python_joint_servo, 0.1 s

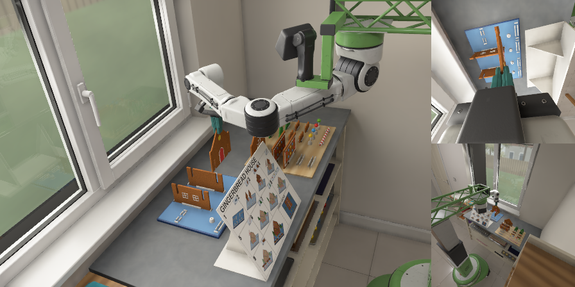R joints -61 82 84 92 -83 -97 59, 810 113 311, 0 0 -100, -100 -1 0, 4. Torso joints 605. Base. Camera 130 1259 1052, 45 -73 -52, -88 -46 -11
arm.servo_j([-1.062, 1.439, 1.458, 1.610, -1.447, -1.687, 1.028])
arm.gripper.move(0.004)
torso.move(0.605)
base.move(0.000, 0.000, 0.000)

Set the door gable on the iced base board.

arm.servo_j([-1.103, 1.436, 1.450, 1.511, -1.428, -1.681, 1.169])
arm.gripper.move(0.000)
